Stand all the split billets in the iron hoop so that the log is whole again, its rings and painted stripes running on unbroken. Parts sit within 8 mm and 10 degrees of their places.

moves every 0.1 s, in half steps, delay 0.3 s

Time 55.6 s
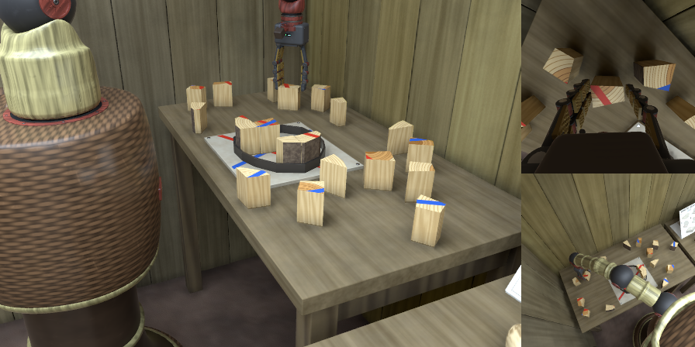C526 R521598615501600500589499454062e464474543

R498496496500500500495
R498492496
R498474496
R498452492
R499426480500498500500
R498412463500494500500
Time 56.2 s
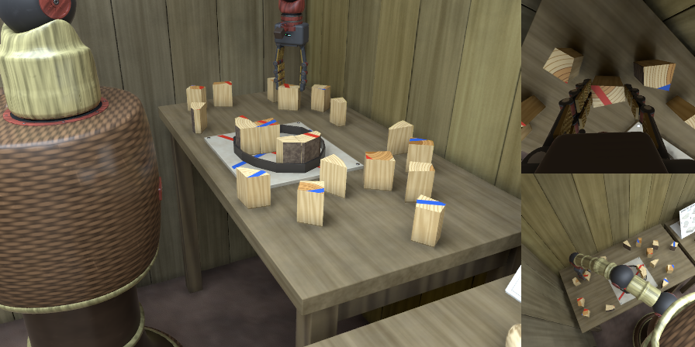C526 R521598615501600500589499454059e464474543

R500414442500488500500
R499426425499482502500
R499446411499476502500
R500460402499472502500
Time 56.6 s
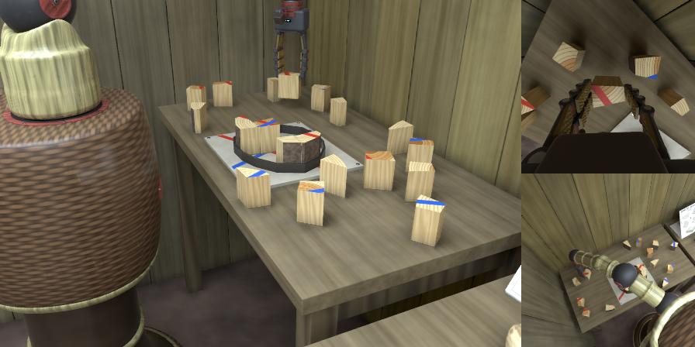C526 R521585611501600500590499456059e462463538

R499474396497472501500
R499480396498472499500
R498490395498472499500
R499494394499472502500
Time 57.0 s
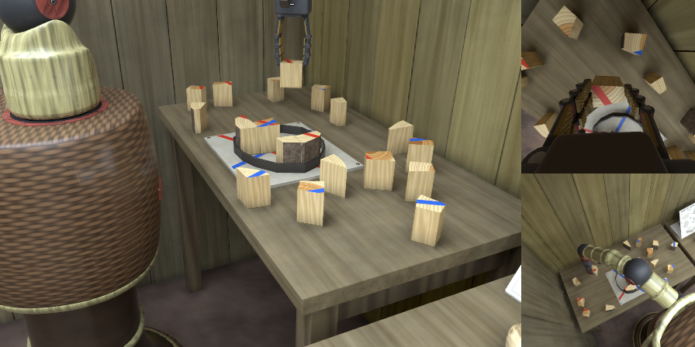C526 R521573593500600501596500472059e459448526

R500496392497472501500
R500494395498472499500
R499496394498472499500
R499496394497472501500
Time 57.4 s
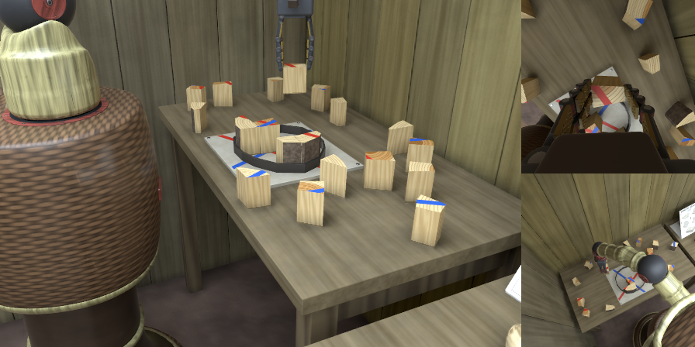C526 R520571571501600501600499493059e457439513

R499496394497472501500
R499496396500472500500
R500496399500476500500
R500496402497482501500
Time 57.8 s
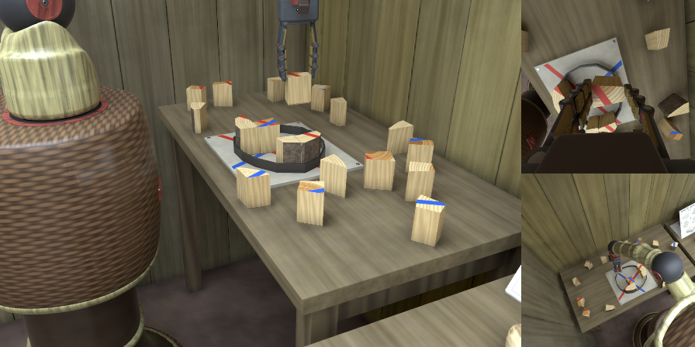C526 R520571548501600501599499514059e455432501

R499500415497490501500
R499506432
R500516457498498499500
R498520477
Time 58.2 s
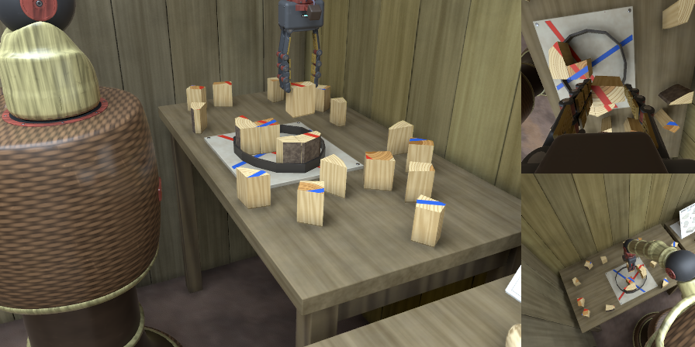C526 R520571526501600501595499531059e453428490

R498512492
R499500497
hold
hold
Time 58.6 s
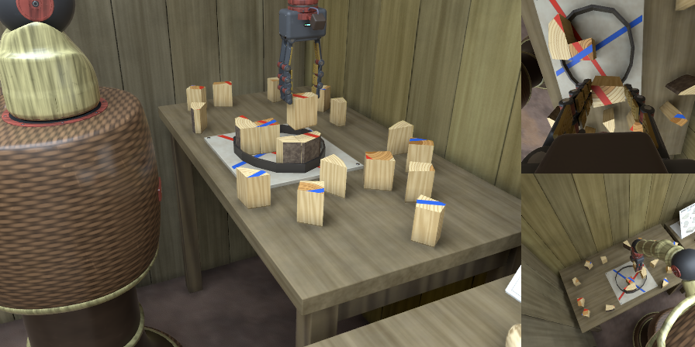C526 R519575516500600500594499534059e454428487

hold
hold
R500508500
R497520501
